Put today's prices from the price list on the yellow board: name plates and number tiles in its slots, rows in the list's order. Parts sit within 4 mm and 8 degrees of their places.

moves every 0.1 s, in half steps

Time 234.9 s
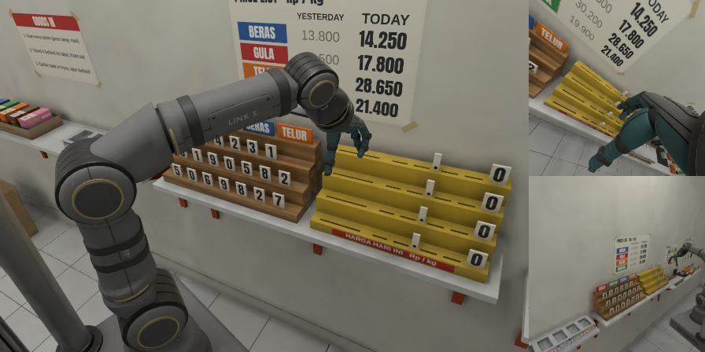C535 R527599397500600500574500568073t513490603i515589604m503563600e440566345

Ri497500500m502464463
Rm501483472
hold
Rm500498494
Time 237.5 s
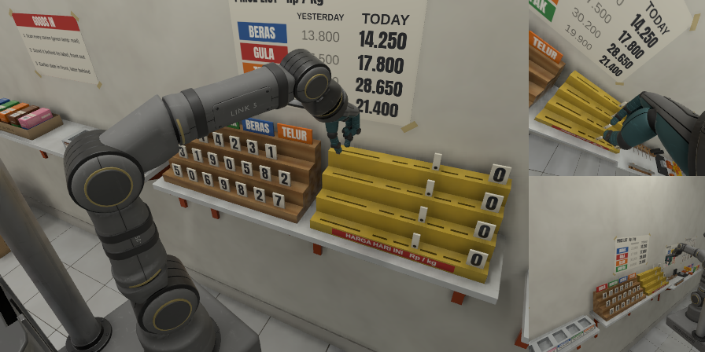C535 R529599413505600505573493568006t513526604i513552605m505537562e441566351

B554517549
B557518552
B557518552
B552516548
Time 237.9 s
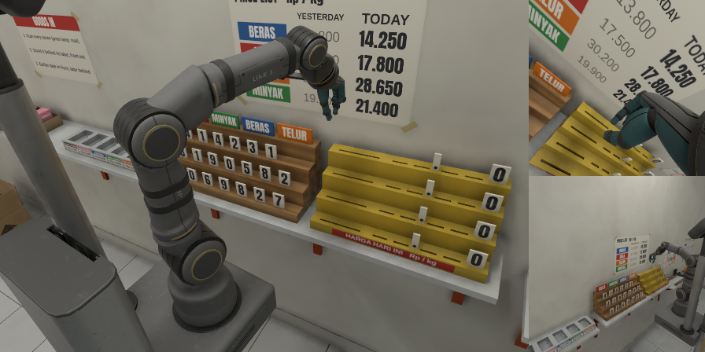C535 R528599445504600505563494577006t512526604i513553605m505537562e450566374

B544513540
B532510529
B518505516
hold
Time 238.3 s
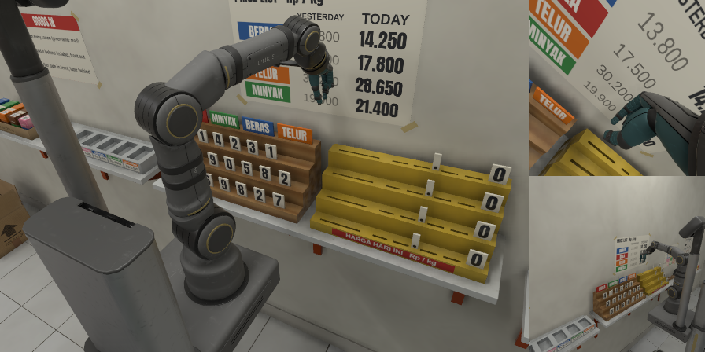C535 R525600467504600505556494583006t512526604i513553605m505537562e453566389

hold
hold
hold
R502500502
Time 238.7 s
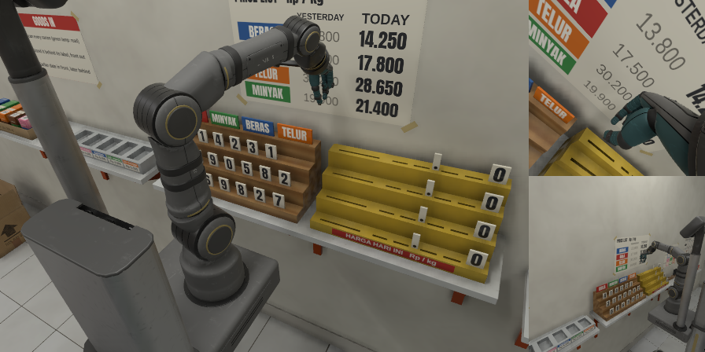C535 R525599466504600505556494583006t512526604i513553605m505537562e454566389

hold
hold
R489504509
R475510518
R452520535
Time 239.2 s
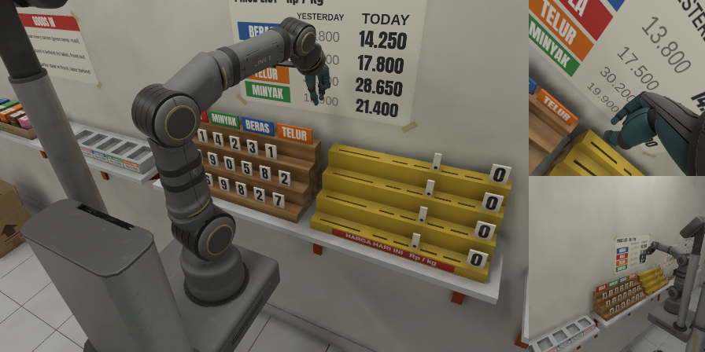C535 R522600468504600505556494583006t512526604i513553605m505537562e453566389

R433526546
R416534557
R408536564
R403538568
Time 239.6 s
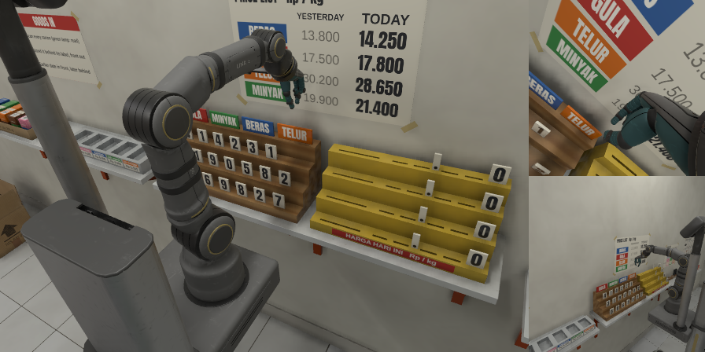C535 R506607479504600505556494583006t512526604i513553605m505537562e450567387

R401538568
R403538568
R405534570
R415532571500502502500
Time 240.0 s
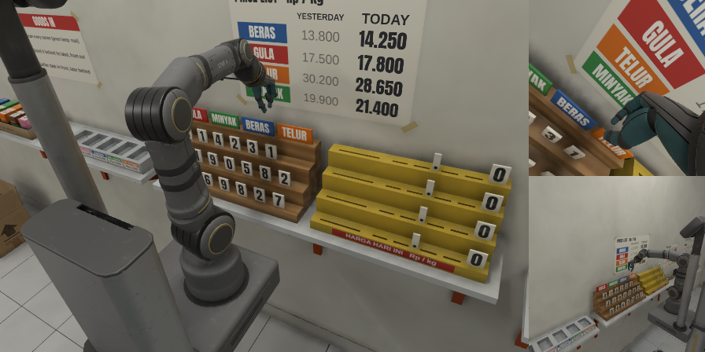C535 R488614491504600505556494583006t512526604i513553605m505537562e450566390

R431528570
R462532564
R490534553
R506534534
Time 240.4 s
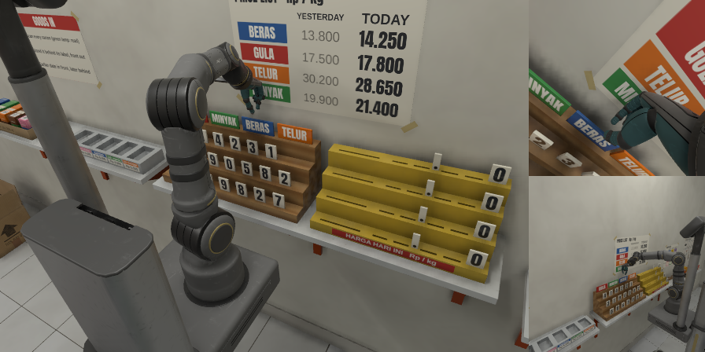C535 R481620502503600504557495582006t512526604i513553605m505537562e456567399

R507528516
R504520504
R504514500
hold
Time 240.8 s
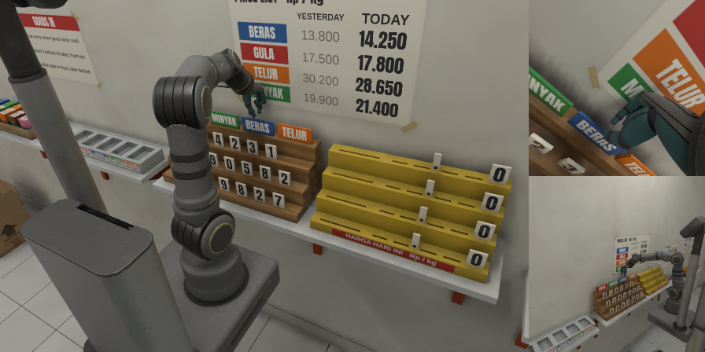C535 R482623504503600505557494582006t512526604i513553605m505537562e458567401

hold
hold
R502512498t500502500i500497500
R504526496t500504500i500495500
R504534496
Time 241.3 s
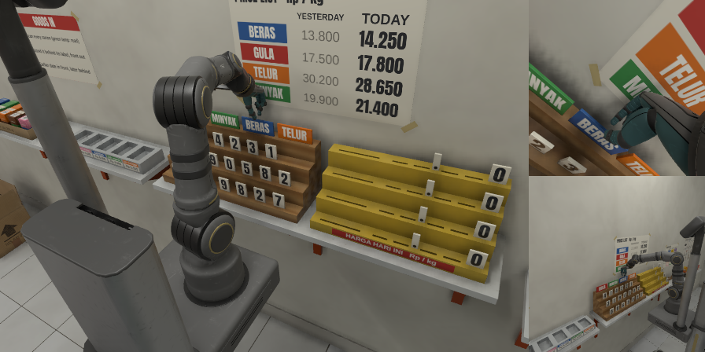C535 R482625504503600505557494582005t512527604i513552605m505537562e458567401

R502532498t500503500i501495500
R500524500t500503500i501495500
R502518500t500503501i501495500
Rt500503500i500495499
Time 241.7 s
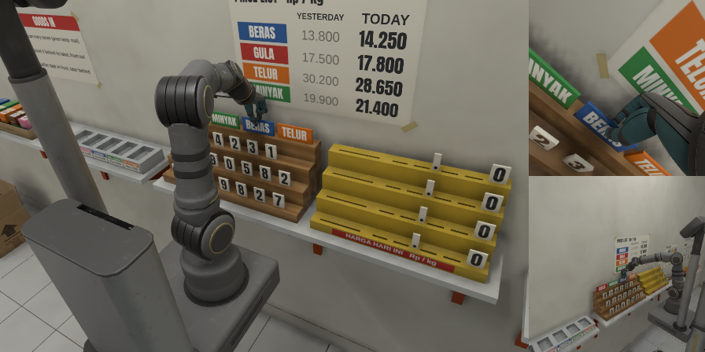C535 R482631503503600505557494582000t512531604i514546606m505537562e458567402

R502504500t500501500i500497499m500500499
hold
Rm500500498
hold
R502498500t501502499
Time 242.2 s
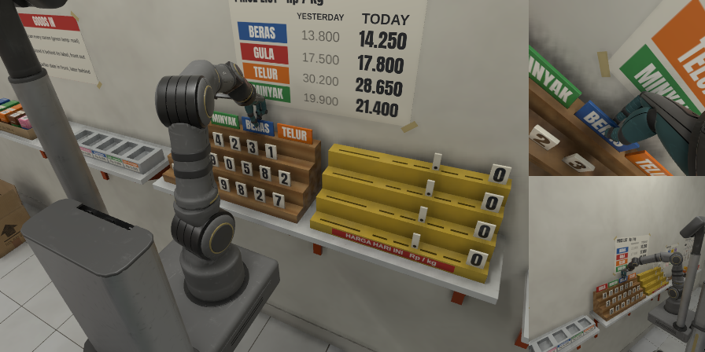C535 R482631503503600505557494582000t512530605i514545606m505537561e458567402

R502488500
R502474500
R500462498
R500456494
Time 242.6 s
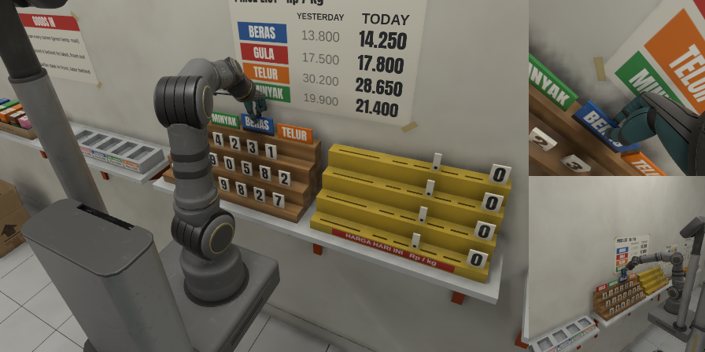C535 R482627503503600505557494582000t513530604i514545606m505537560e458567401

R498452476
R501452456
R524460439
R557472432500500500500
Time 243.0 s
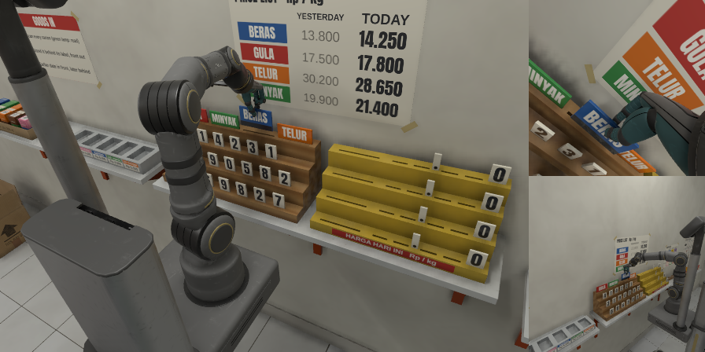C535 R483619496503600505557494582000t513530604i514545606m505537560e452566394

R585480429
R599482430500500500500
R605484433
R607486433
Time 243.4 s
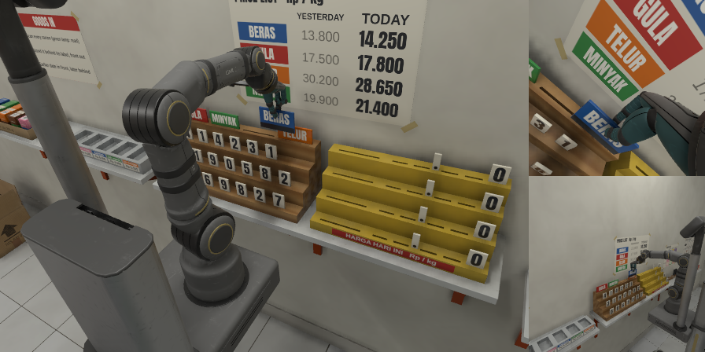C535 R499615484503600506557493582000t513530604i514545606m505537560e450567388

R609488435
R609486435500500498500
R609486435
R609486435
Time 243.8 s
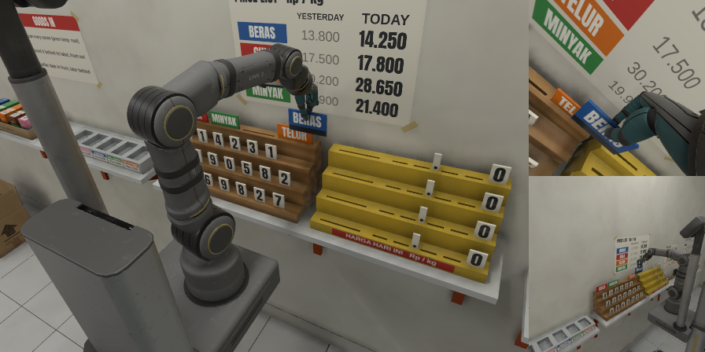C535 R519613471504600506557493582000t513530604i514545606m505537560e452566388

R608490437500502500500
R608496443
R603508457
R594518476
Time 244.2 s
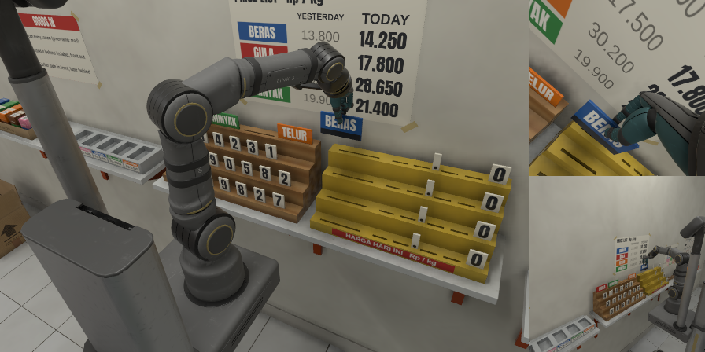C535 R539612461503600506557493582000t513530604i514545606m505537560e459566393

R570530501
R545538517
R523536518
R509530511
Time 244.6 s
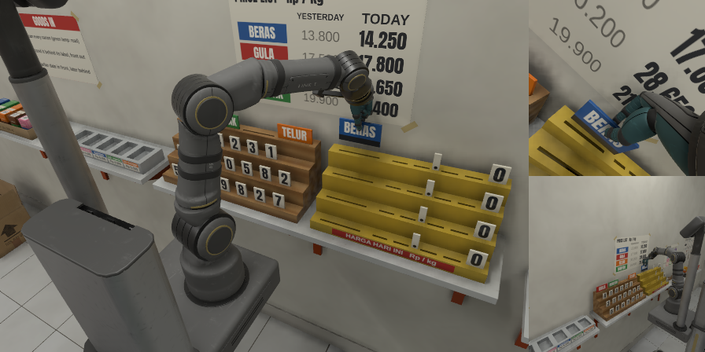C535 R549617462503600506557493582000t513530604i514545606m505537560e466567399

R504520504
R500514502
hold
hold
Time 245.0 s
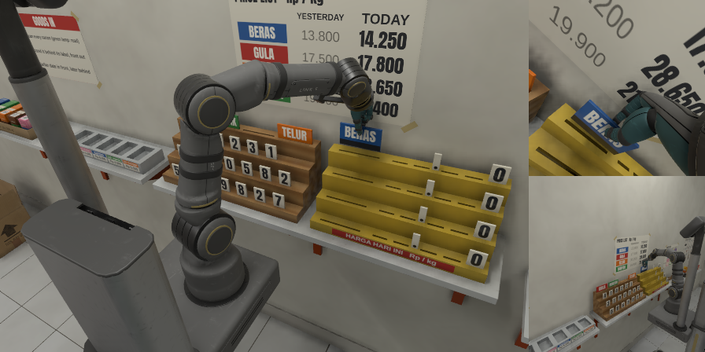C535 R549621462504600506557493582000t513530604i514545606m505537560e467568399

R502500500
R502500500
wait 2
R500508502502496500500
R502518504504492500500
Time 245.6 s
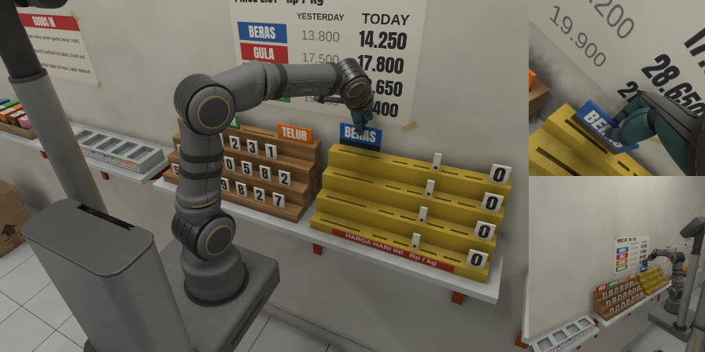C535 R549621462504600506557493582000t513530604i514545606m505537560e467568399

R502522504
R502522502
R500518500
R500518500
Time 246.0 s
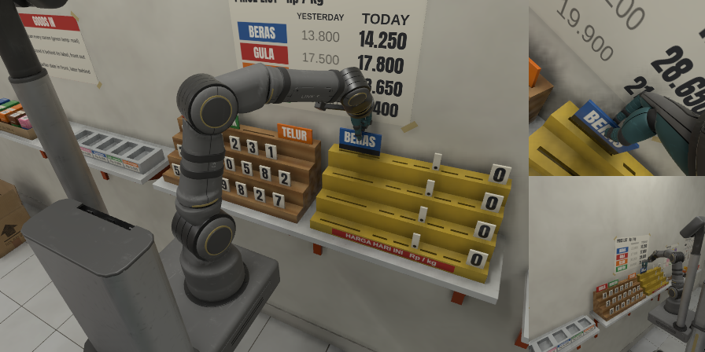C535 R549626463503600508554491584000t513530604i514545606m505537560e468568400

R500516500
R502514500
hold
hold
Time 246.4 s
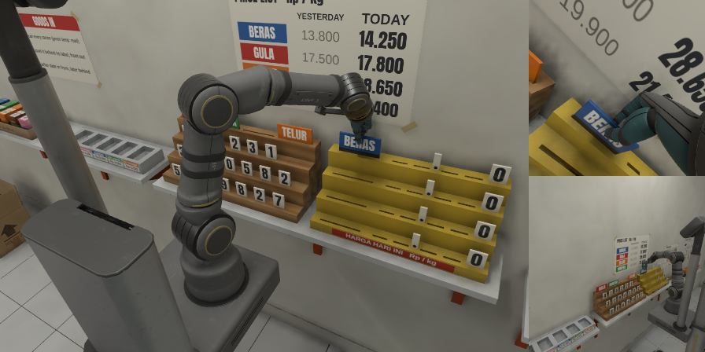C535 R549628463503600508554491584000t513530604i514545606m505537560e468568400

hold
R500508500
R500514500
R500516500
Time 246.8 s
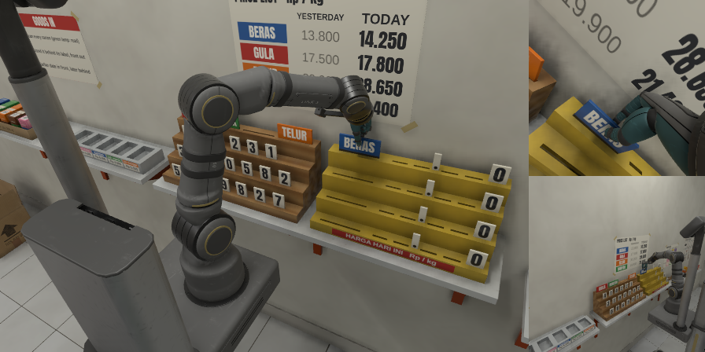C535 R549630463503600508554491583000t513530604i514545606m505537560e468568401

R500510500
hold
R502502502
R502500502
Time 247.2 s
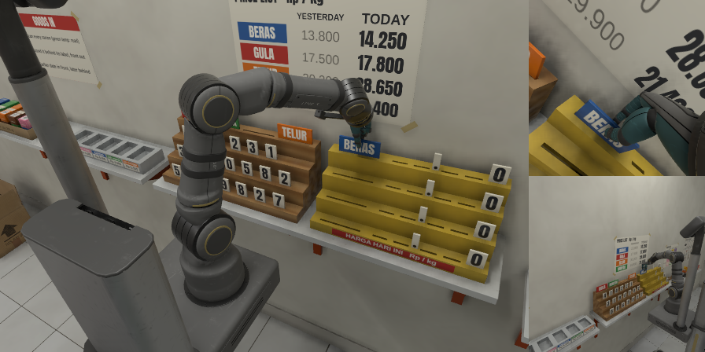C535 R549631463503600508554491583000t513530604i514545606m505537560e469568401

hold
hold
Rt500501499i500499499m500500499
R500498500t500501500i500499500m500500499
Rt500499500i500501500m500500501
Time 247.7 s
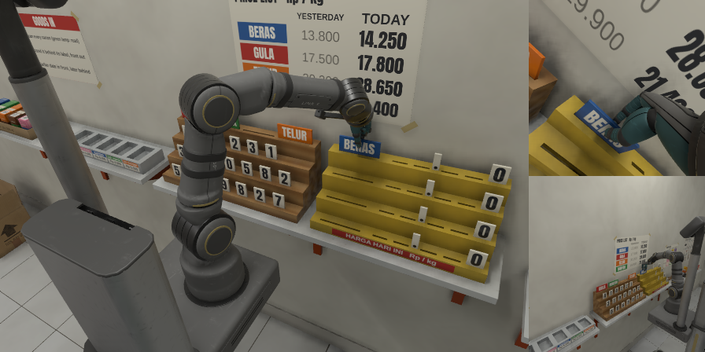C535 R549631463503600508554491583000t513530604i514546606m505537560e469568401

Rt500499500i500501500m500500501
Rt500498500i500502500
Rt500497500i499503500
R500498498t500496500i499506500
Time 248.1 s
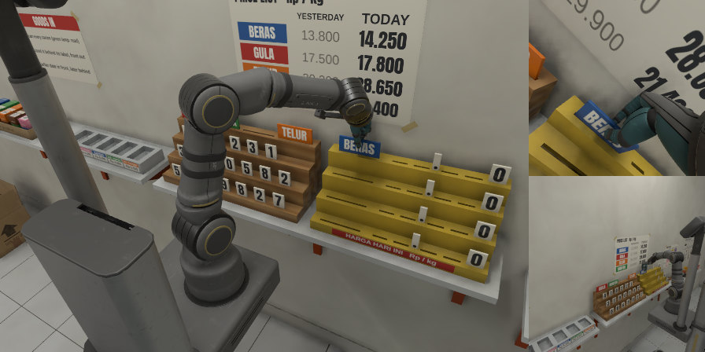C535 R549631463503600508554491583002t513527604i513548606m505537561e469568401

R498496496t500498500i499506500m500500501
R498484494
R498472496i500502500m500500501
R497460492
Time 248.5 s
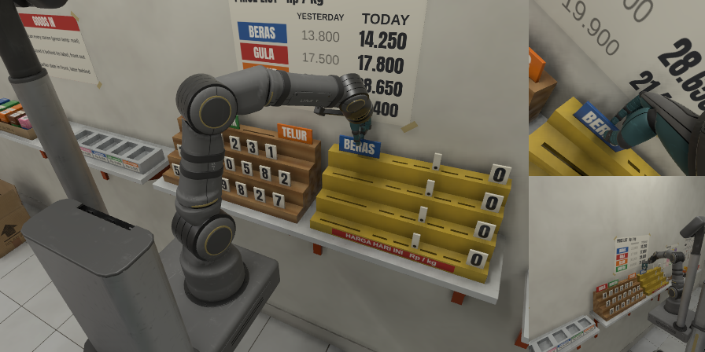C535 R549627462504600508554491584006t513526604i513552606m505537562e468568400

R489454487
R469454484
R443458490
R415472510
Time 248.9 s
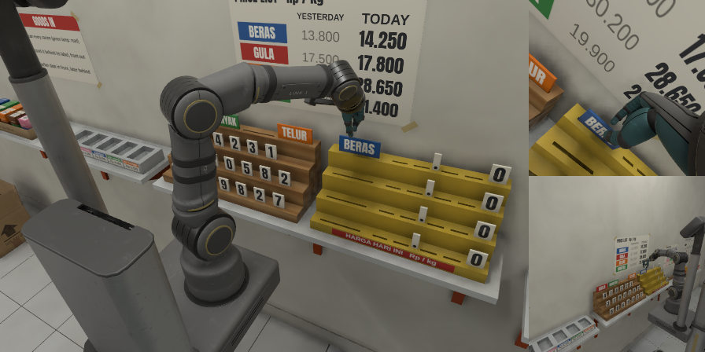C535 R544620460504600508554491583006t513526604i513552606m505537562e462567395

R396486533498500500500
R387498549
R382506554
R384512556
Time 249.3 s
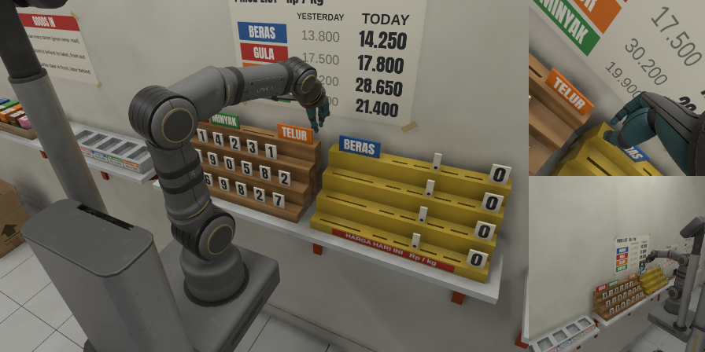C535 R523619467504600507555492583006t513526604i513552606m505537562e452566387

R384514556
R384514556500502502500
R384512556
R384512558
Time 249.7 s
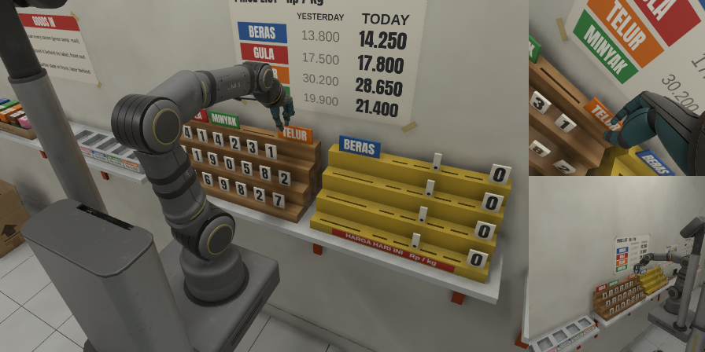C535 R498622479504600507555492583006t513526604i513552606m505537562e446567385

R384512558498500502500
R384514556e483502517
R386514557
R386514557
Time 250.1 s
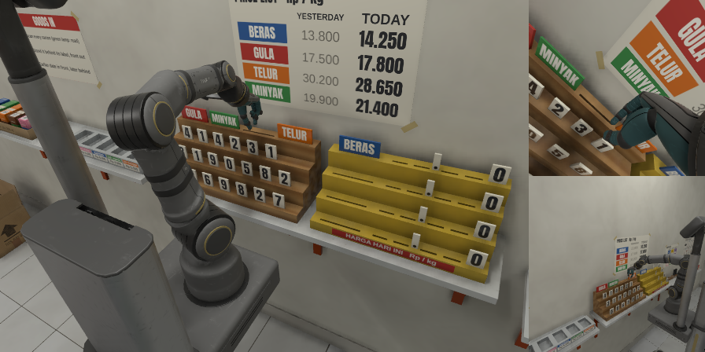C535 R476624489504600506556493583006t513526604i513552606m505537562e443568387

R384514558500502502500
R384514558
R384514558
R384512556500500502500
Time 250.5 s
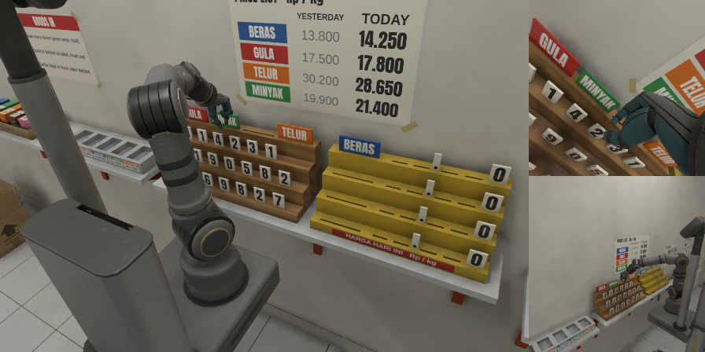C535 R454627499504600505556494582006t513526604i513552606m505537562e448567396

R388508561
R399510569
R417520573
R449534567
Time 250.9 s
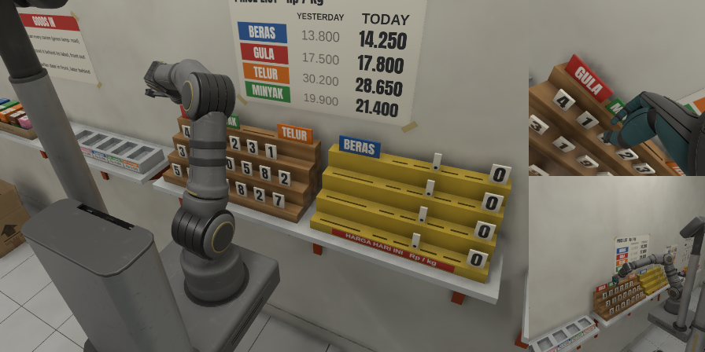C535 R436630512503600504557494582006t513526604i513552606m505537562e465573419

R482538557
R503536538502500500500
R509530521
R508522507
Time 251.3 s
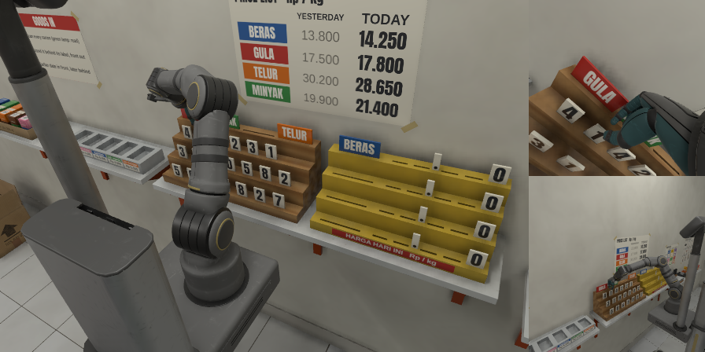C535 R435636518503600505557494582006t513526604i513552606m505537562e465578429

R504514500
hold
hold
R502500500
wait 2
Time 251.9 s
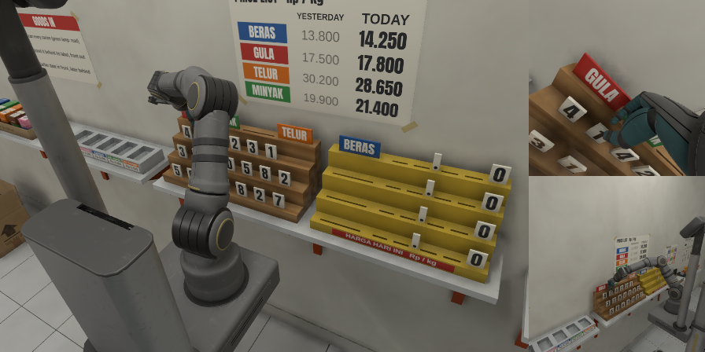C535 R435638519503600505557494582006t513526604i513552606m505537562e465579429

R502514498t500505500i500494500
R502528496
R502530496t500505500i501494500
R502520498t500505500i501494499
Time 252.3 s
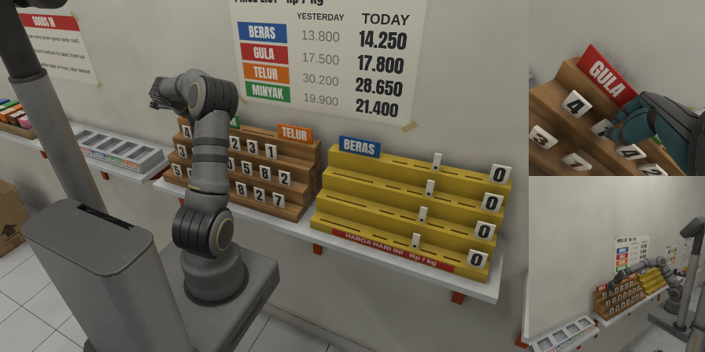C535 R435642518503600505557494582000t513530604i513547606m505537562e465579430

R502510500t500504500i501495499
R502506500t500501499i500497499
Rt500502499m500500499
hold
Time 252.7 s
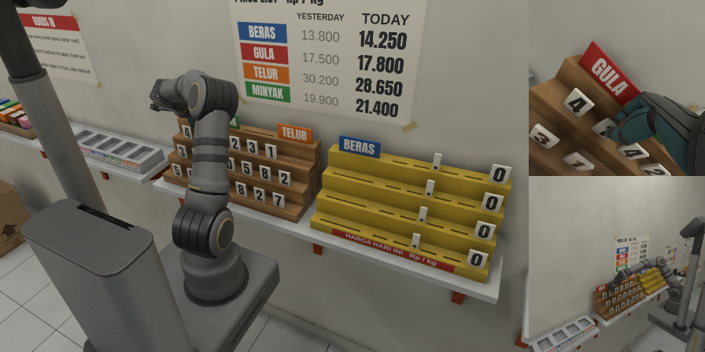C535 R435643518503600505557494582000t512531604i514545606m505537561e465579430

Rt501502499m500500498
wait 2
R502496500
R502486500
R502472500
R502460496
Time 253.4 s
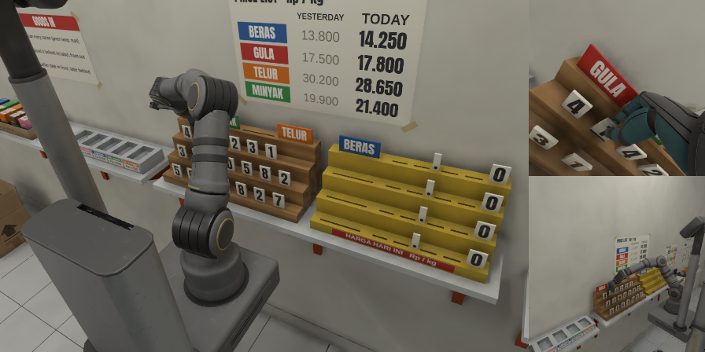C535 R435641518503600505557494582000t513530604i514545605m505537560e465579430

R501454492e503492488
R498452474
R503454454
R530460436
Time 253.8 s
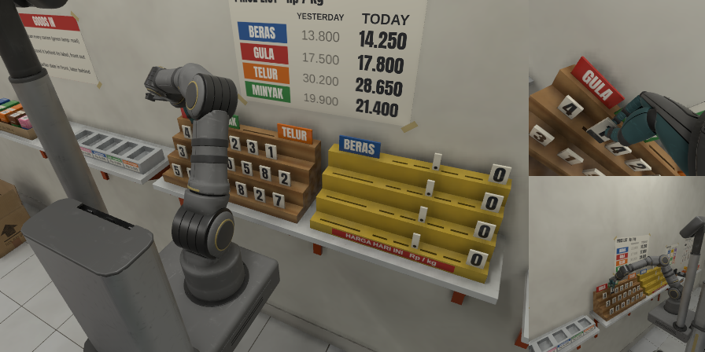C535 R435633514503600506556494582000t513530604i514545605m505537560e465576424

R563468430
R589476432
R598484436496500500500
R606488443e367488395
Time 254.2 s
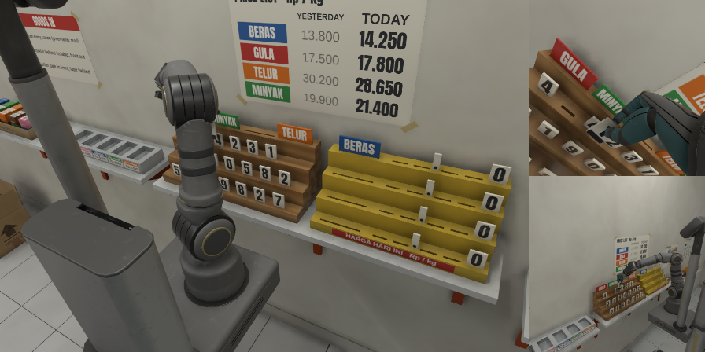C535 R449628502503600505556494582000t513530604i514545605m505537560e457567402

R612484445500502498500e391504423
R614476445e438508440
R616476444
R616480444
